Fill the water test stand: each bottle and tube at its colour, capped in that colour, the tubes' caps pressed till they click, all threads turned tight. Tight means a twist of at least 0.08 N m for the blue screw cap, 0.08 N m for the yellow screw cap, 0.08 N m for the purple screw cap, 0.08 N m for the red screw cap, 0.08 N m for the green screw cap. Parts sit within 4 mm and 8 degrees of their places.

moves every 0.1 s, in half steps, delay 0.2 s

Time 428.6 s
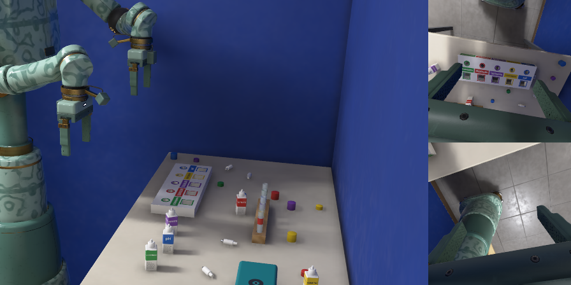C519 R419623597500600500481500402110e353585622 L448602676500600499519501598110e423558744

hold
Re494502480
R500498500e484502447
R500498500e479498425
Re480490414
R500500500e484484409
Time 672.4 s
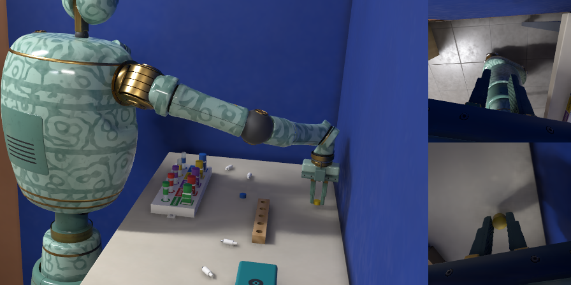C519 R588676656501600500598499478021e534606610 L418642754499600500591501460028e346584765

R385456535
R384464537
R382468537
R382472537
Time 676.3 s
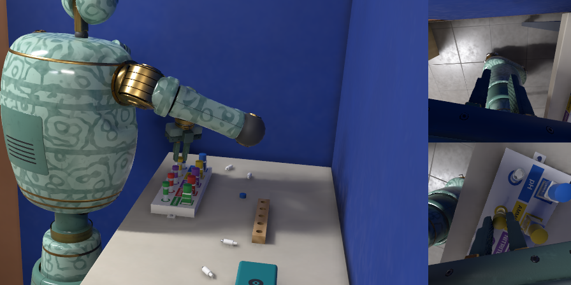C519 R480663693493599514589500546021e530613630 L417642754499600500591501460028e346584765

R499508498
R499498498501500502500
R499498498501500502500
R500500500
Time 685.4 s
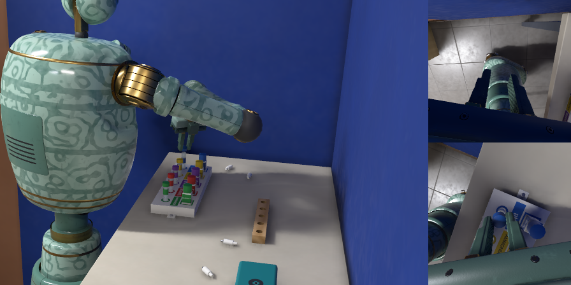C519 R482659710487596526589500546021e529613635 L417642754499600500591501459028e346584765

R502502499
R502506499502500499500
R502508499
R502508499
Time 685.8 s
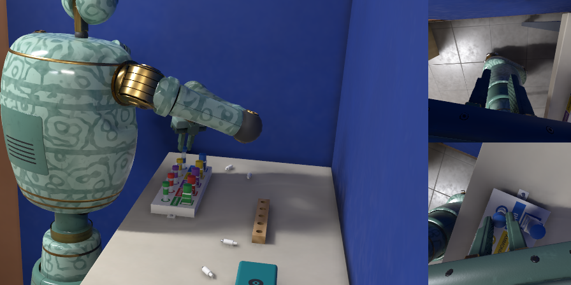C519 R483659710487596526589500546021e529614635 L417642754499600500591501460028e346584765

R500506500
R496502502
R497502504
R499504503
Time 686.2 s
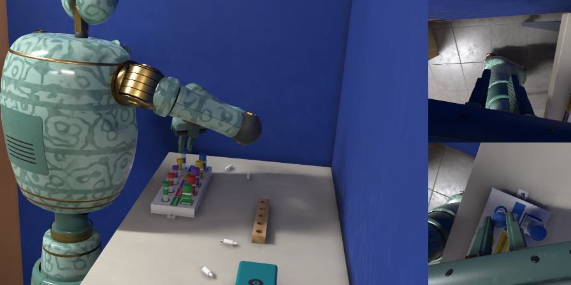C519 R483661710487596526589499546021e528615634 L417642754499600500591501460028e346584765

R499506498494500497500
R499504498479500490500
R500502500469500484500
R498504501466500482500
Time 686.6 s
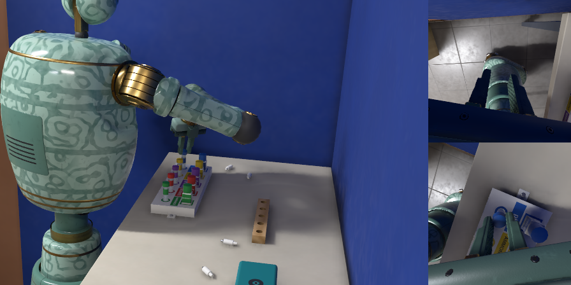C519 R483662710489597522589499546021e528615636 L417642754499600500591501460028e346584765

R499504498472500485500
R501506497
R499506498
R501500497
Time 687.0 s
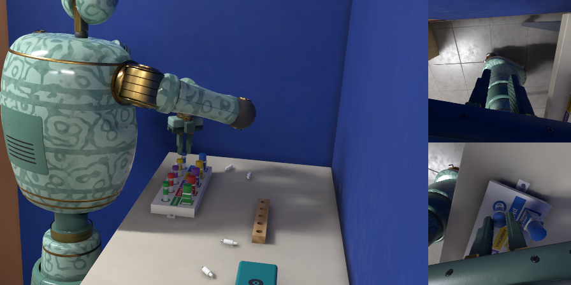C519 R483663710500600501589500546021e525608650 L417642754499600500591501459028e346584765

hold
R500500500500500500500
hold
hold
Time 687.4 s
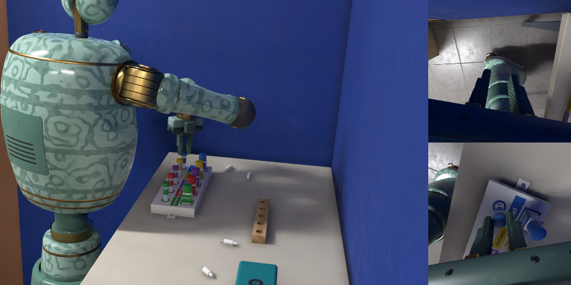C519 R483663710500600501589500546021e525608650 L417642754499600500591501459028e346584765

hold
R500500500500500500510
R499500498500500500507
hold
R500492500499500498500
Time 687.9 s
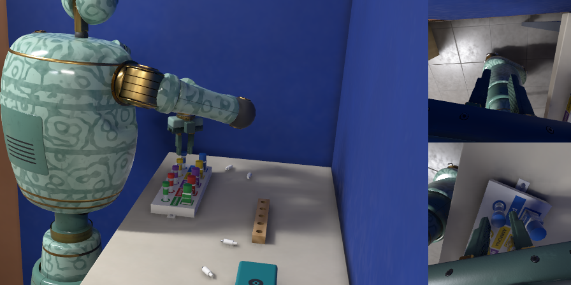C519 R483663710500600501589500546031e525608651 L417642754499600500591501460028e346584765

R500484500
R492484497
R484486495498500501500
R480492492
